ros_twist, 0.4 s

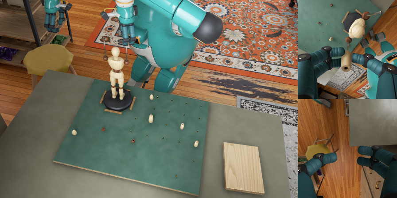R 423 -198 256, 1 0 -100, 86 51 1, 35, tips 0 -27 129, 12 26 131, -12 25 131. L 363 168 354, 3 6 -100, -48 -87 -6, 10, tips 0 15 130, 12 -12 130, -12 -13 130. Base. Camera 940 777 990, -51 -42 -75, -68 73 5

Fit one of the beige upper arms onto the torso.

right_twist: {linear: {x: 0.000, y: 0.000, z: 0.000}, angular: {x: 0.00, y: 0.00, z: 0.00}}
right_gripper: {position: 0.035}
right_thumb: {thumb_x: 0.000, thumb_y: 0.000, thumb_z: 0.000}
right_index: {index_x: 0.000, index_y: 0.000, index_z: 0.000}
right_middle: {middle_x: 0.000, middle_y: 0.000, middle_z: 0.000}
left_twist: {linear: {x: 0.000, y: 0.000, z: -0.092}, angular: {x: 0.00, y: 0.00, z: 0.00}}
left_gripper: {position: 0.000}
left_thumb: {thumb_x: 0.000, thumb_y: 0.000, thumb_z: 0.000}
left_index: {index_x: 0.000, index_y: 0.000, index_z: 0.000}
left_middle: {middle_x: 0.000, middle_y: 0.000, middle_z: 0.000}
cmd_vel: {linear: {x: 0.000, y: 0.000}, angular: {z: 0.000}}
